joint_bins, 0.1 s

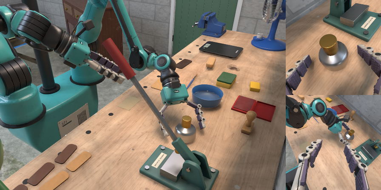R joints 3 -31 106 45 60 116, 397 -42 207, 53 58 -61, 74 -67 0, 62. L joints -2 30 152 41 50 126, 616 28 21, 62 -53 -58, -65 -76 0, 115. Torso joints 86. Camera 830 -560 554, -46 71 -54, 84 54 0

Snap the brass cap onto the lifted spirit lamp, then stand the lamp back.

128 128 128 128 128 128 136 132 118 124 131 131 124 254 128
